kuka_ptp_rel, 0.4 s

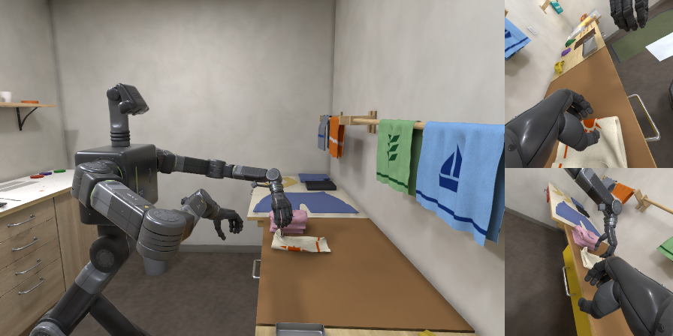R joints 74 37 -92 127 35 -49 50, 372 30 944, 15 21 -97, 55 79 26, 34, tips 15 22 124, 21 72 125, 4 71 125, -13 72 122, -28 74 109. L joints 72 42 -74 62 114 -65 -66, 571 227 910, 2 -9 -100, -26 96 -9, 34, tips 15 -22 124, 21 -71 125, 4 -71 125, -12 -72 122, -28 -74 110. Torso joints 321. Base. Camera 526 -1052 1390, -5 98 -18, 100 5 -1

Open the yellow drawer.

R: PTP_REL {A1 0.06, A2 -0.06, A3 -0.06, A4 -0.40, A5 0.28, A6 0.30, A7 -0.21}
L: PTP_REL {A1 0.01, A2 -0.40, A3 0.01, A4 -0.77, A5 0.08, A6 -0.21, A7 -0.34}
L: GRIP(34.4)
SET_base({forward -86.6, left -49.0, turn_left 0.09})
